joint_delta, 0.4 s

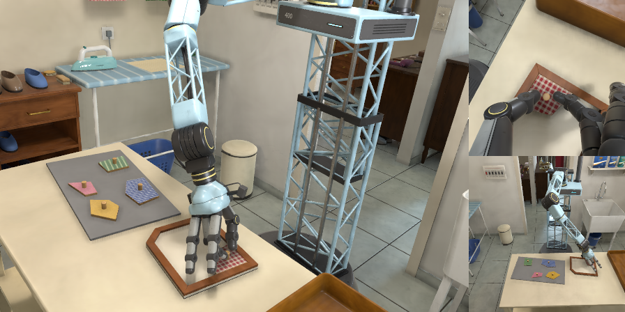R joints 12 96 47 80 -55 30 17, 670 344 51, -13 42 -90, 90 43 7, 22, tips 0 -24 176, 30 117 163, 0 22 178, -30 118 162. Torso joints 893. Camera 1191 1011 702, -56 -71 -43, -81 59 7

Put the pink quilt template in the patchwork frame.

R553444493559514485541503t500499500i500506494m500502500r500506495 T498
